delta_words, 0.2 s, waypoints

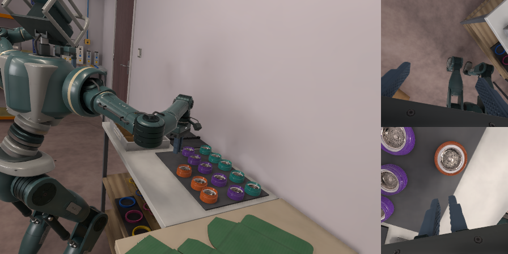R 4 410 964, -1 100 0, -42 0 -91, 16. L -670 198 1382, 0 100 0, 90 0 -43, 110. Base. Camera 499, 4 30 95, 99 -15 0

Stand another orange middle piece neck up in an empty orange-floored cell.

R right 23 down 3 near 32 tipnear 1 L right 0 B500500500
